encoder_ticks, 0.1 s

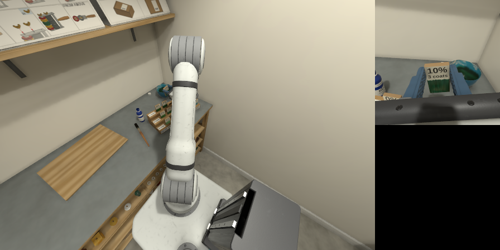R joints 61 34 115 116 61 16, 508 -442 1078, 97 -12 -22, -7 -98 20, 39. Torso joints 547. Base. Camera -32 86 1574, 37 -53 -76, -82 -57 0
2740,2436,3361,3366,2747,2232,39,547,0,0,2048

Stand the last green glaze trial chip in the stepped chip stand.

2750,2497,3350,3422,2737,2289,29,547,0,0,2048
